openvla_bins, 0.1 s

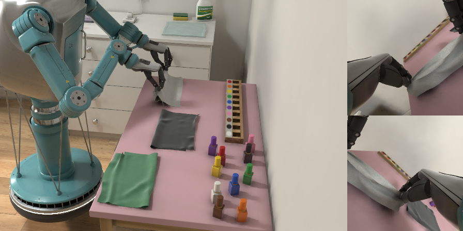R -59 -115 1632, 32 84 44, 94 -22 -26, 0, tips 15 41 125, 22 53 126, 3 47 125. L -35 -212 1797, 31 84 45, -94 22 26, 0, tips 14 -41 125, 22 -50 125, 3 -47 125. Base. Camera 1560, 3 -86 -51

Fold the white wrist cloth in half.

123 131 131 128 129 125 0 128 128 128 128 128 128 128 128 128 124 130 130 128 130 125 0 128 128 128 128 128 128 128 128 128 128 128 128
